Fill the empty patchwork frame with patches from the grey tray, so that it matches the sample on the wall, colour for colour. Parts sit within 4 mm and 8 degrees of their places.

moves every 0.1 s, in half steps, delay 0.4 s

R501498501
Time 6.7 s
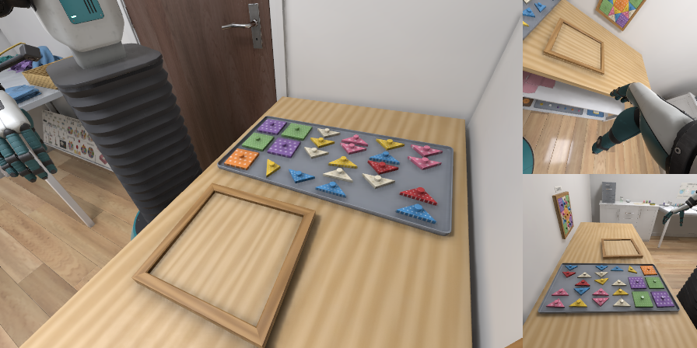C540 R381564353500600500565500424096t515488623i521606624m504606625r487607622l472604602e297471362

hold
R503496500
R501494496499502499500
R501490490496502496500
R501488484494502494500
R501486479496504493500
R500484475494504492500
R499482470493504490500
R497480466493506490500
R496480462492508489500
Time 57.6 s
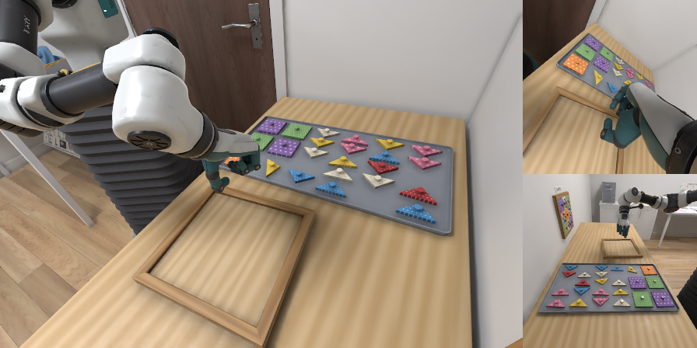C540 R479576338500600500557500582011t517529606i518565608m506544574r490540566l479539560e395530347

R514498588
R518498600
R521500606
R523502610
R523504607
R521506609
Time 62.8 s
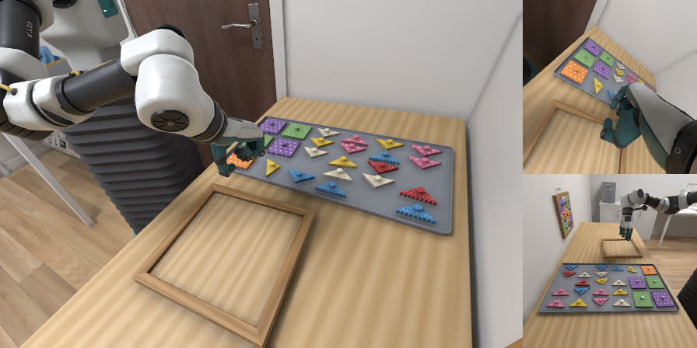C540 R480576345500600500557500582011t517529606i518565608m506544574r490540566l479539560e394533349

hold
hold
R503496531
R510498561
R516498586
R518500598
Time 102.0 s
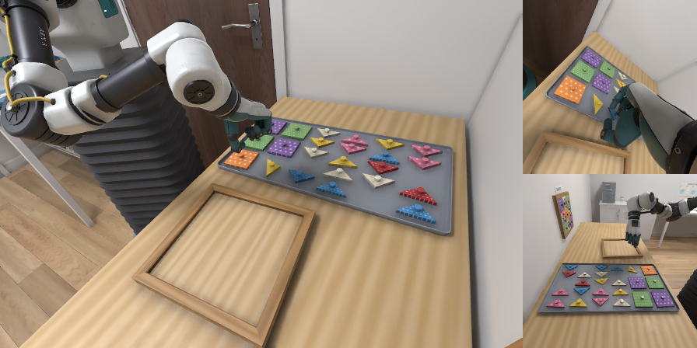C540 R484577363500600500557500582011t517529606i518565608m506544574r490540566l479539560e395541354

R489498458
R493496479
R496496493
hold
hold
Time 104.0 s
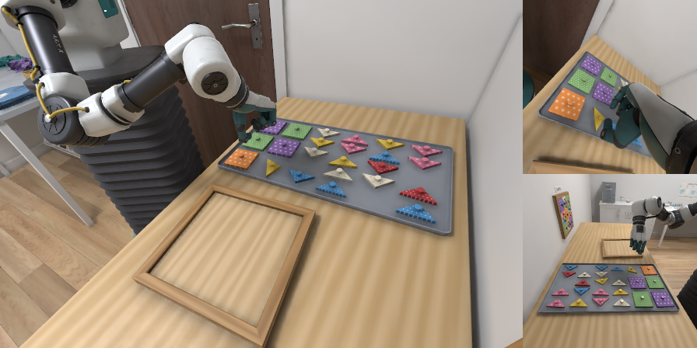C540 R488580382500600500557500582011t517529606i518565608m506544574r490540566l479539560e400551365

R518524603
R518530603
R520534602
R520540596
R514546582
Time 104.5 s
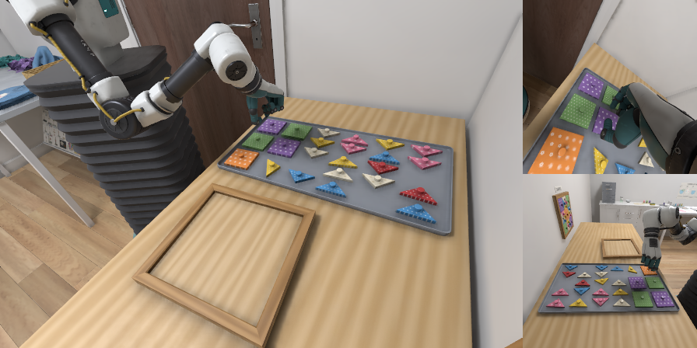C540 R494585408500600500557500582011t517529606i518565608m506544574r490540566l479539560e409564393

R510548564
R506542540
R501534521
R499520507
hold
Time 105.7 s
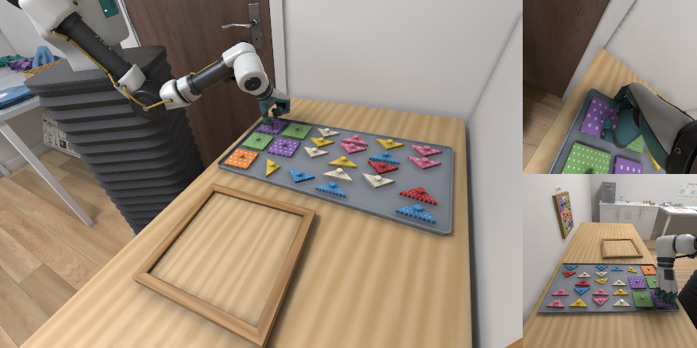C540 R499602435500600500557500582011t517529606i518565608m506544574r490540566l479539560e411567426

R496424487
R492422463
R486424441
R482440417
R479462402
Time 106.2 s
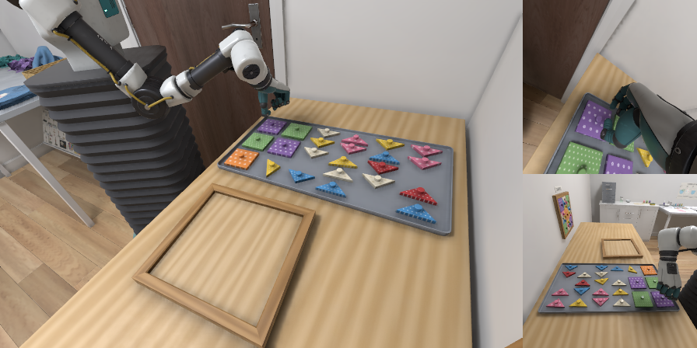C540 R499593435500600500557500582011t517529606i518565608m506544574r490540566l479539560e413566426

R477484395
R475492393
R475496393
R475496393
R476498394
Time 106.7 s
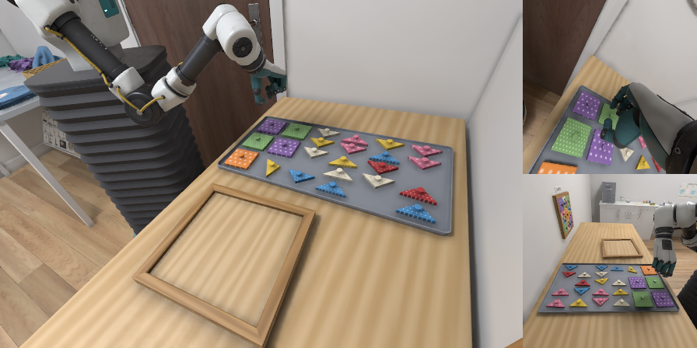C540 R496578419500600500557500582011t517529606i518565608m506544574r490540566l479539560e415565408

R475498393
R475498393
R476496394
R476496391
R476496391
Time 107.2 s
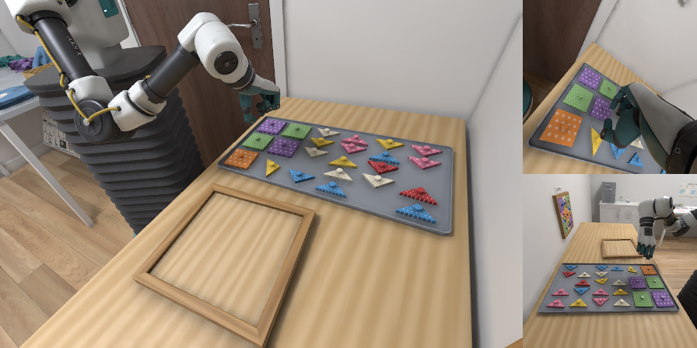C540 R490577391500600500557500582011t517529606i518565608m506544574r490540566l479539560e405557375

R476498391
R477496398
R479496408
R482496419
R484496436
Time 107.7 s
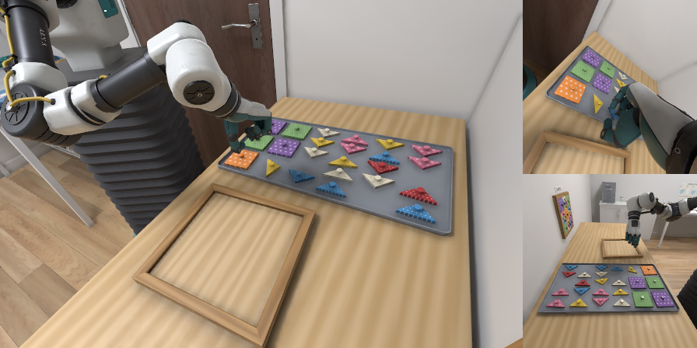C540 R484577363500600500557500582011t517529606i518565608m506544574r490540566l479539560e395541354

R489496455
R493496479
hold
hold
hold
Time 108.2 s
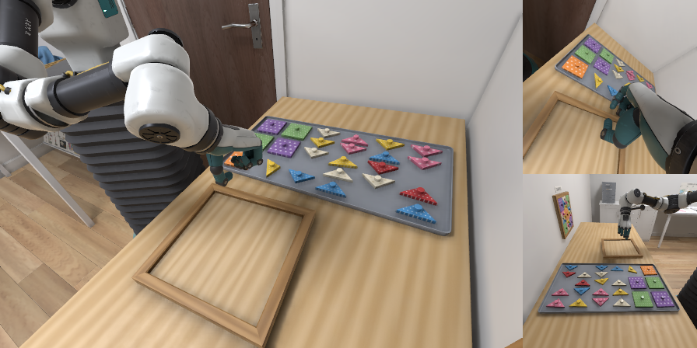C540 R480577340500600500557500582011t517529606i518565608m506544574r490540566l479539560e394531348

R504498530
R510498561
R516498589
R518498598
R521502606
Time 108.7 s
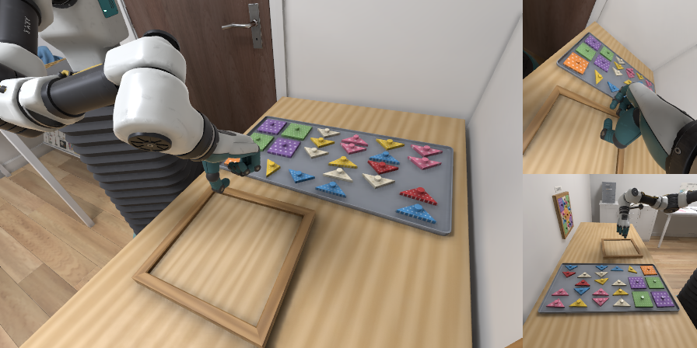C540 R479577338500600500557500582011t517529606i518565608m506544574r490540566l479539560e395531348

R521502609
R521504609
R521506606
R521508609
R520510607
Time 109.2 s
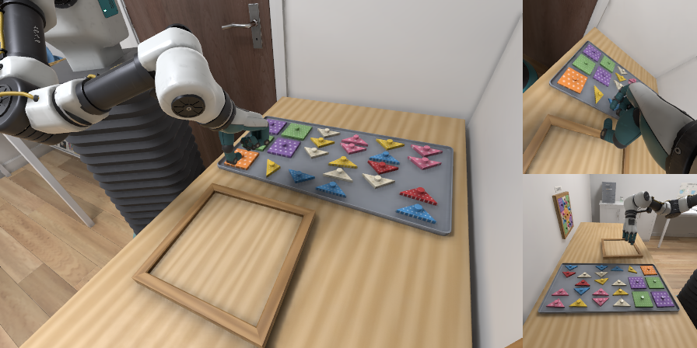C540 R484578360500600500557500582011t517529606i518565608m506544574r490540566l479539560e394538352

R520512607
R520514607
R521518606
R520520607
R521524606
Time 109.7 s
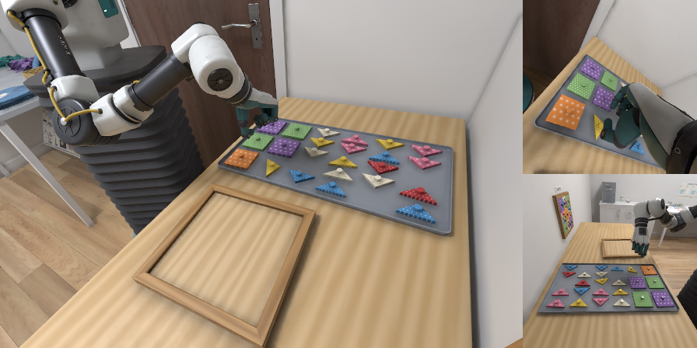C540 R489581387500600500557500582011t517529606i518565608m506544574r490540566l479539560e402554370

R518528603
R518534600
R517540596
R514546582
R510548564
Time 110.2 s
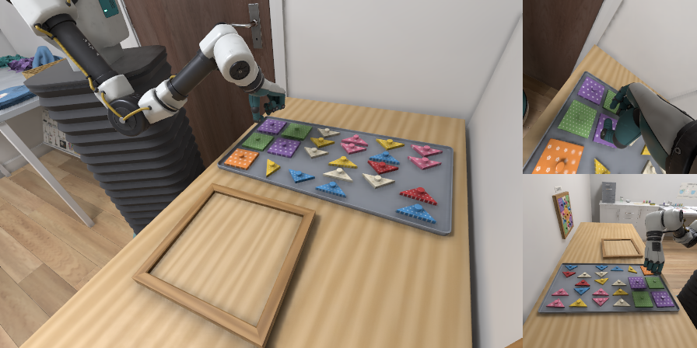C540 R495587414500600500557500582011t517529606i518565608m506544574r490540566l479539560e410566400

R507544538
R501536521
R500518508
hold
hold
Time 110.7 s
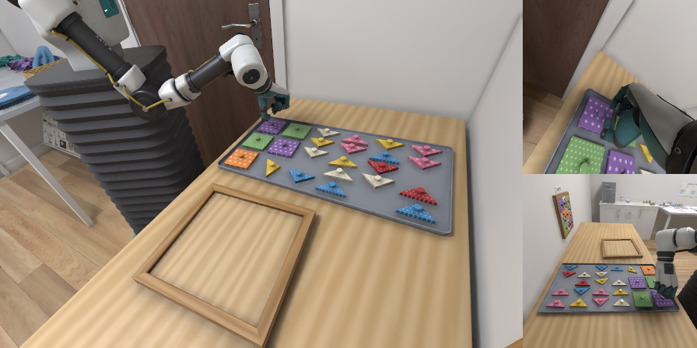C540 R499598434499600500557500582011t517529606i518565608m506544574r490540566l479539560e412567423

hold
R499494501
R499488501
R499466501
R497444500
R499428496
R496426487
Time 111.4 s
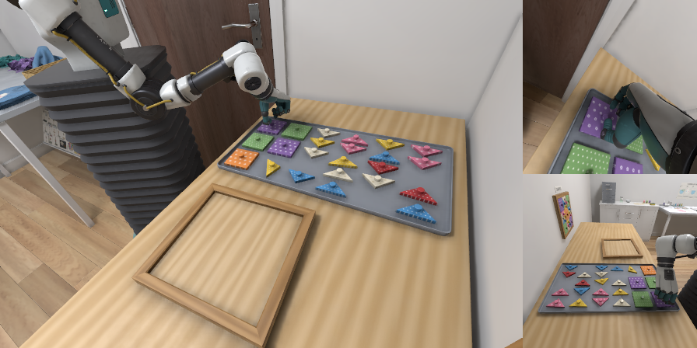C540 R499602435500600500557500582011t517529606i518565608m506544574r490540566l479539560e411567426

R492422463
R486424441
R480442418
R477462404
R476482394
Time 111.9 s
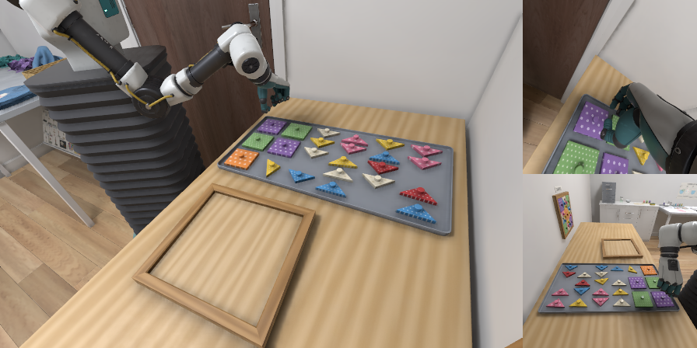C540 R499589434500600500557500582011t517529606i518565608m506544574r490540566l479539560e414566425

R476492394
R475498393
R476498394
R476496391
R476496394
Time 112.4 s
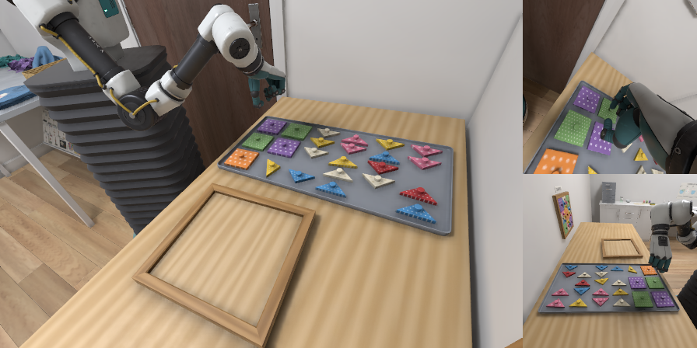C540 R495577413500600500557500582011t517529606i518565608m506544574r490540566l479539560e413564401

R475498393
R476496394
R476496391
R476496394
R476498394
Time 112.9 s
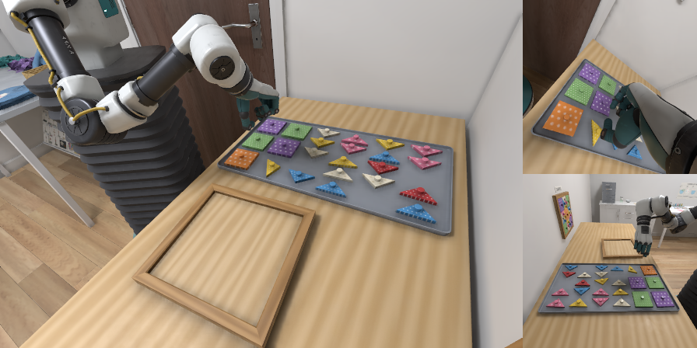C540 R489577385500600500557500582011t517529606i518565608m506544574r490540566l479539560e403554370

R476496397
R479496405
R480496418
R484496439
R487496456
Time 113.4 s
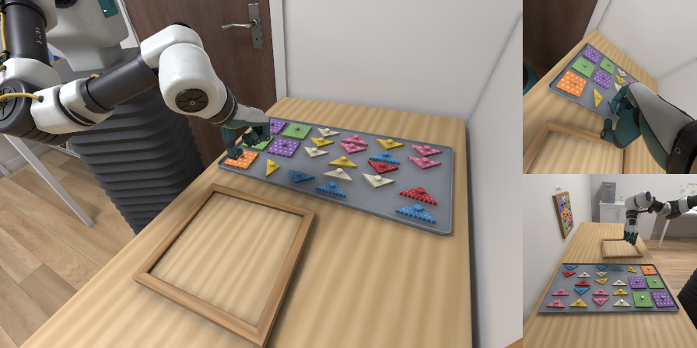C540 R483577358500600500557500582011t517529606i518565608m506544574r490540566l479539560e394538352

R493496479
hold
hold
hold
R504498530
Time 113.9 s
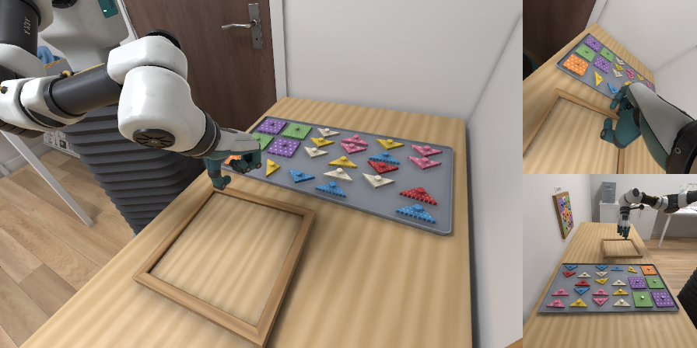C540 R479577339500600500557500582011t517529606i518565608m506544574r490540566l479539560e394531348

R511498559
R517498588
R518498600
R520502607
R521502609
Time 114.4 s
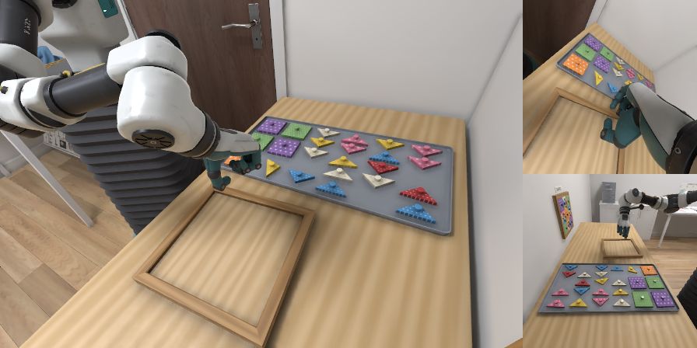C540 R480577341500600500557500582011t517529606i518565608m506544574r490540566l479539560e394531348

R521504609
R521506609
R521508606
R521510606
R520512607
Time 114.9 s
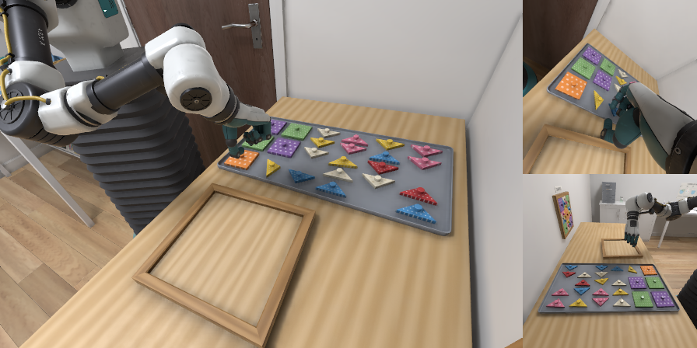C540 R485578366500600500557500582011t517529606i518565608m506544574r490540566l479539560e395541355

R520514607
R520518605
R520520607
R518524606
R518528603
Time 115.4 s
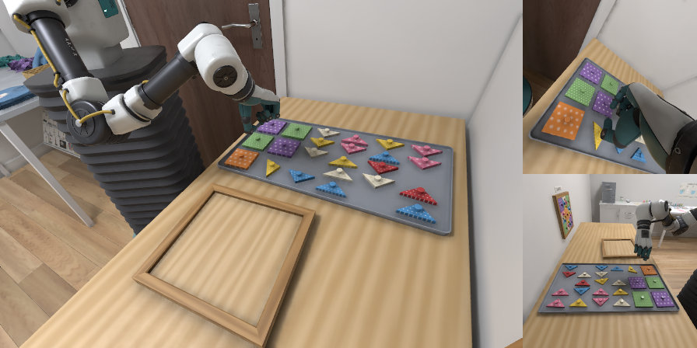C540 R490582393500600500557500582011t517529606i518565608m506544574r490540566l479539560e404558376

R520534599
R520540596
R514546582
R510548564
R504542538
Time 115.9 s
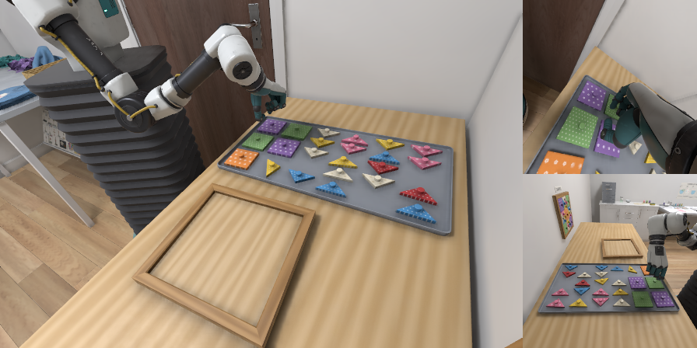C540 R496588419500600500557500582011t517529606i518565608m506544574r490540566l479539560e411567406

R501536521
R500520508
hold
hold
hold
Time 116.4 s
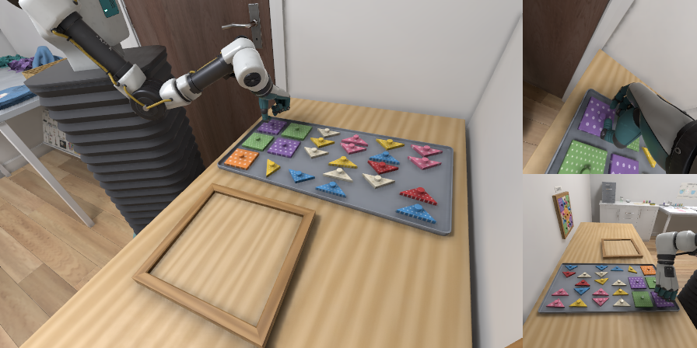C540 R499600435500600500557500582011t517529606i518565608m506544574r490540566l479539560e412567425

R499494501
R499488501
R499466501
R499442501
R499428496
R494426486
R490424465
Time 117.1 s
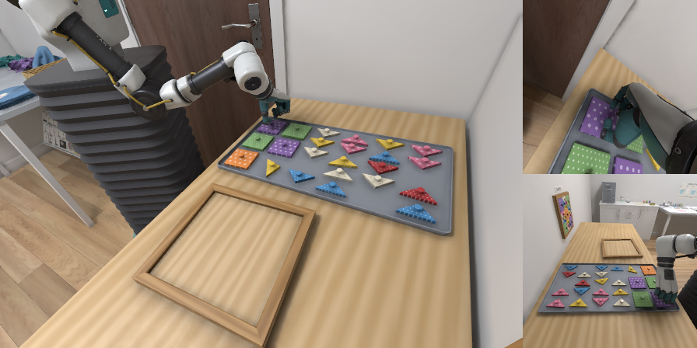C540 R499602435500600500557500582011t517529606i518565608m506544574r490540566l479539560e411567426

R486424441
R482440417
R479462402
R476482394
R476492394
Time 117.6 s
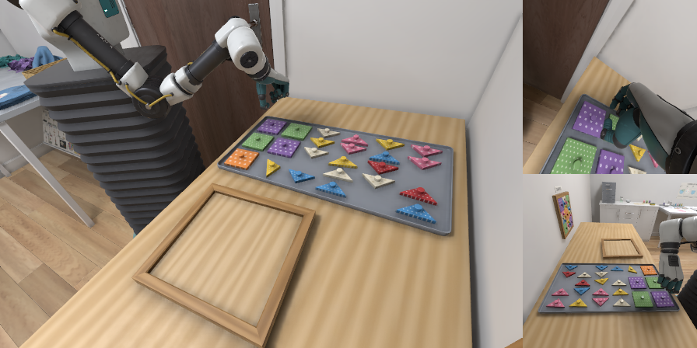C540 R498586432500600500557500582011t517529606i518565608m506544574r490540566l479539560e415566423

R475496395
R476498397
R475498393
R476496394
R476496391
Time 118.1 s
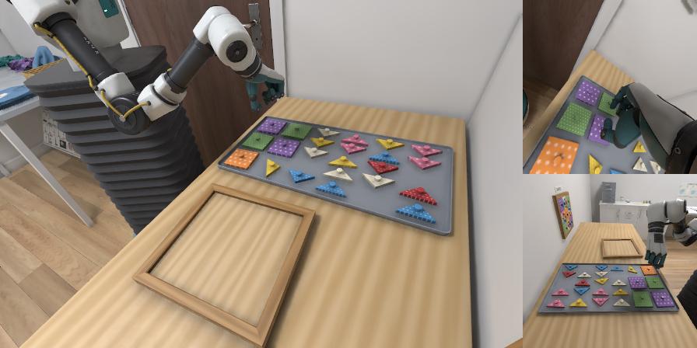C540 R494577407500600500557500582011t517529606i518565608m506544574r490540566l479539560e411563394

R476496394
R476498394
R476496394
R476496394
R476496397
